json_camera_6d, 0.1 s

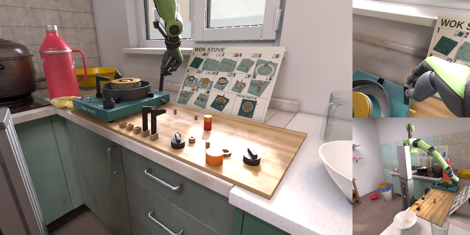R -53 -205 923, -49 77 40, 59 -5 81, 3, tips 16 37 124, 24 55 125, 6 55 126, -10 43 56. Base. Camera 1097, -2 -94 -35
{"arm": {"position": [-0.053, -0.205, 0.923], "rotation": [-0.647, -0.630, 0.429, 0.586, -0.052, 0.809], "gripper": 0.003, "thumb": [0.016, 0.037, 0.124], "index": [0.024, 0.055, 0.125], "middle": [0.006, 0.055, 0.126], "ring": [-0.010, 0.043, 0.056]}, "base": [0.000, 0.000, 0.000]}

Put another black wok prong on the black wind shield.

{"arm": {"position": [-0.054, -0.216, 0.950], "rotation": [-0.562, -0.658, 0.501, 0.708, -0.070, 0.703], "gripper": 0.000, "thumb": [0.018, 0.052, 0.119], "index": [0.023, 0.047, 0.123], "middle": [0.006, 0.048, 0.122], "ring": [-0.010, 0.043, 0.056]}, "base": [0.000, 0.000, 0.000]}
